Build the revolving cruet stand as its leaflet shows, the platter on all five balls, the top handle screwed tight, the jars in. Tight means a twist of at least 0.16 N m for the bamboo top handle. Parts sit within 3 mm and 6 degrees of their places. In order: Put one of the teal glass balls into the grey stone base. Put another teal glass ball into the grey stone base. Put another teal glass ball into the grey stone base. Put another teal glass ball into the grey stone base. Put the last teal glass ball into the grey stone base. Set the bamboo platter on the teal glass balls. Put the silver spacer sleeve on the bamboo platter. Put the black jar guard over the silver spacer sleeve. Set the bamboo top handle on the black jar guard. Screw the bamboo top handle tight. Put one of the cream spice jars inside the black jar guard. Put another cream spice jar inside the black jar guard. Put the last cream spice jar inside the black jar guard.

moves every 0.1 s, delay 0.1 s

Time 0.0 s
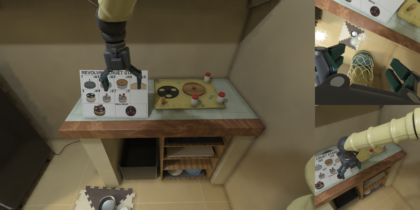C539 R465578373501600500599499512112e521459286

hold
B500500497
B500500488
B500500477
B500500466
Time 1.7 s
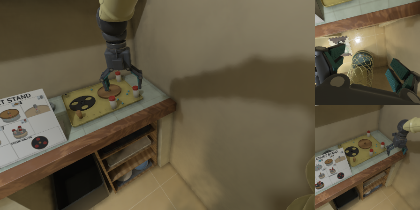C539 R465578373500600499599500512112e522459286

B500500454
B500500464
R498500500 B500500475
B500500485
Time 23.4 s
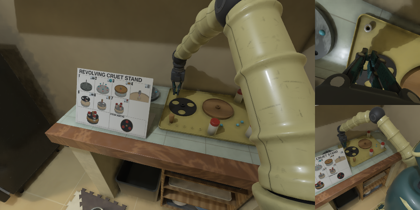C539 R524633448501600499598499481011e542507351

R446498496500498500500
R447499496500498500500
R450502496500497501500
R459508497
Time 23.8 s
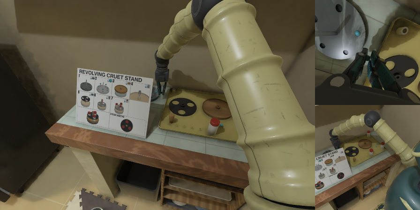C539 R500633447501600499599499485011e528510351

R469512498500499500500
R481515498500499500500
R490514499
R498508500
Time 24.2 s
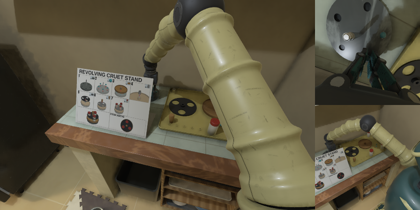C539 R488639446501600499599499487011e522515352

R500502500
hold
hold
R500500500500500500514
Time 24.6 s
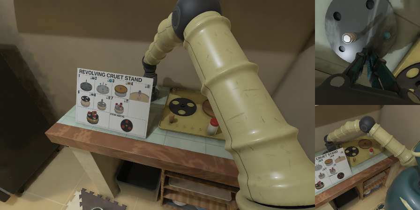C539 R488640446500600499599499487011e521515352

hold
hold
hold
R501497499
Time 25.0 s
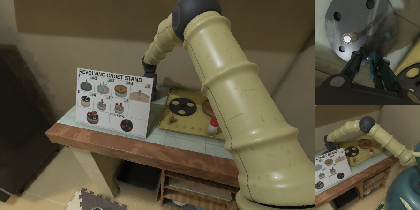C539 R488640446500600499599499487026e521515352

R506485497
R512474493500500500506
R525477485
R538489477
